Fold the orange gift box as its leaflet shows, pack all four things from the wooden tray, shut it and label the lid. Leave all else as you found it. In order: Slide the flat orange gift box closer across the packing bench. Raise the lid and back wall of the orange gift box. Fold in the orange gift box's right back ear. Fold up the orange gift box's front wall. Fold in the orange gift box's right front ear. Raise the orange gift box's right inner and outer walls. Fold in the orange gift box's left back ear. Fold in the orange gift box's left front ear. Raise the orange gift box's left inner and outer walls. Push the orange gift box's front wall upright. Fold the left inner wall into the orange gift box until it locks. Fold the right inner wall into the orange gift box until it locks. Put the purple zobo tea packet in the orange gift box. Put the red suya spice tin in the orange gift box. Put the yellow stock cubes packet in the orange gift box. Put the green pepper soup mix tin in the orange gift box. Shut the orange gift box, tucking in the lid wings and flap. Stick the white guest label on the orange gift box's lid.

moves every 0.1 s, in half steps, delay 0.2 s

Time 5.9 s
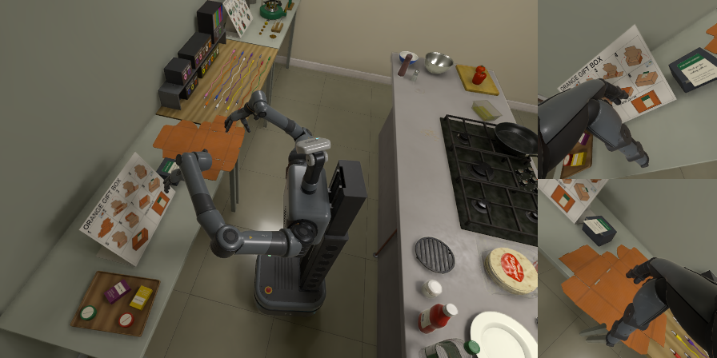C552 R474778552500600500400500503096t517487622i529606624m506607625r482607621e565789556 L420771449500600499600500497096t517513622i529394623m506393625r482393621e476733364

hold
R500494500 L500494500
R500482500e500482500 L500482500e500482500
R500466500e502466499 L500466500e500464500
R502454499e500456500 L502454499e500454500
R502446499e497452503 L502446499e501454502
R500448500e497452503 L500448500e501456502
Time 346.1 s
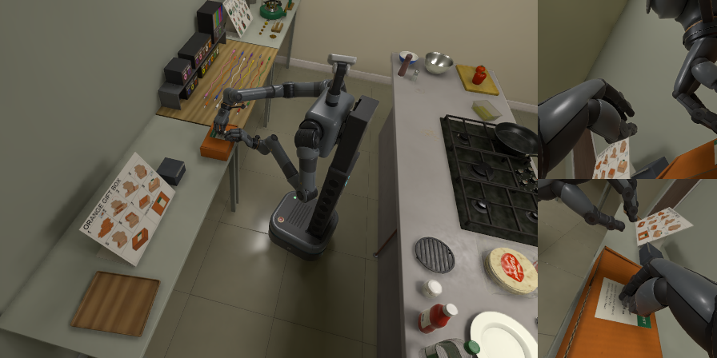C552 R450803574495599490455489412000t515546621i524551624m506552624r487552621e545763630 L461785545402521493521598502012t517467624i525439624m506439625r486439621e567808475

R529508494
R519520497
R509526498
R504518499
hold
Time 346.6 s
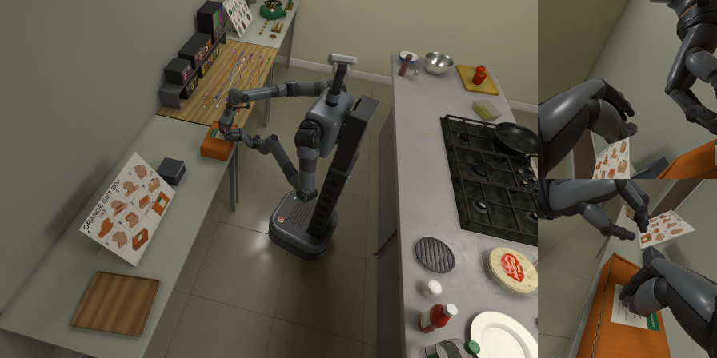C552 R457804573495599490455489412000t515546621i524551624m506552624r487552621e549766636 L461784545402521493521598502012t517467624i525439624m506439625r486439621e567808475

R502512499
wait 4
L500500500
L502500499
hold
hold
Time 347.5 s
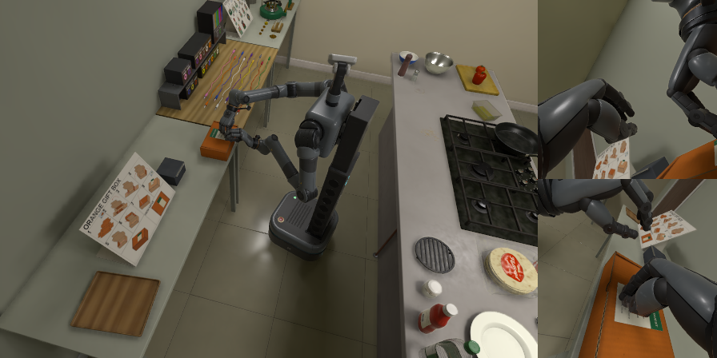C552 R458805572494599490455489412000t515546621i524551624m506552624r487552621e550767636 L461784545402521493521598502012t517467624i525439624m506439625r486439621e567808475

hold
R500484500t505519491i499487494m500496498r500502500 Lt500506500i501494500m500494500r499494500
R500460503t503499498i501506500m500508500r499512501 Lt500511500i501489500m500489500r499490500
R495446512t501478502i502522501m500519501r498523501 Lt500516500i501484500m500485500r499488500
R495452525t500469503i503528501m500522501r498524500 Lt500514500i501486500m500486500r499486500
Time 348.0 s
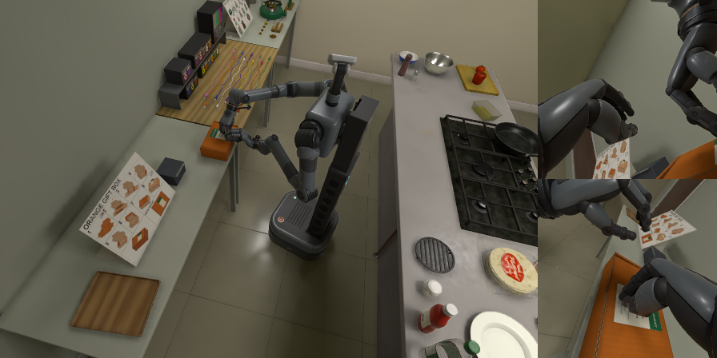C552 R458802572495599490455489412000t515546621i524551625m506553624r487553621e550767636 L461785545402521493521598502018t517470624i525436624m506436625r486436621e567808475

R489464549498502501500t501472502i502517500 L501498502
R484476571498504501500i501510499m500511500r499507499 Lm500496500
R478480592497506500500 L500500503
R476476602497506500500t500498500
R474476606498506501500
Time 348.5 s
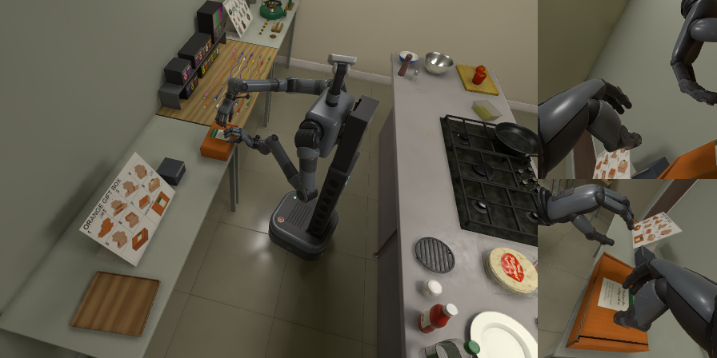C552 R455792585494599490453488413047t517514623i526578625m506578625r484580621e550762640 L461784545402521493521598502050t517486624i527420624m506420625r484420621e567808475

R476476602498506501500
R480480588498506501500
R484486568500504500500
R491492536500502500500 L500500497
hold
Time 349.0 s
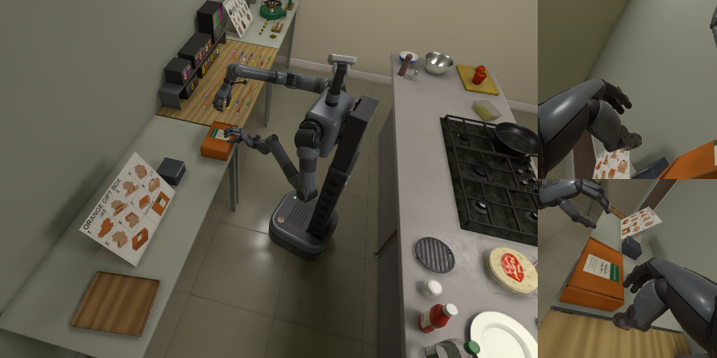C552 R448786613493599488448486416051t517513623i527580625m506580625r484580621e549754642 L461784546402521493521598502050t517486624i527420624m506420625r484420621e567808475

R499500498
L500500500
hold
hold
hold
hold
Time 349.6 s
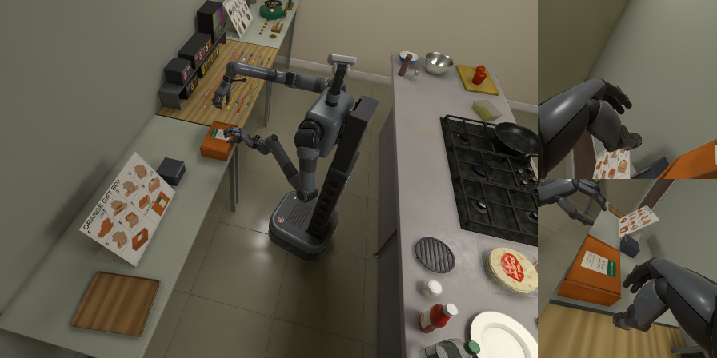C552 R448785614493599488448486416051t517513623i527580625m506580625r484580621e549754642 L461784545402521493521598502050t517486624i527420624m506420625r484420621e567808475

R503500500 L503498500
hold
hold
hold
hold
hold
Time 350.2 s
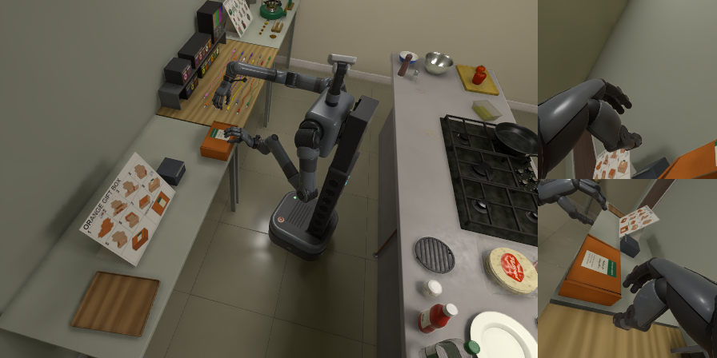C552 R448785614493599488448486416051t517513623i527580625m506580625r484580621e549754642 L461784545402521493521598502050t517486624i527420624m506420625r484420621e567808475

hold
hold
hold
hold
hold
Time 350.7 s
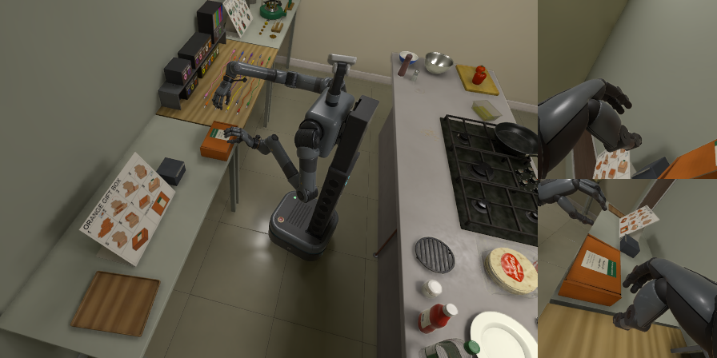C552 R448785614493599488448486416051t517513623i527580625m506580625r484580621e549754642 L461784545402521493521598502050t517486624i527420624m506420625r484420621e567808475

done
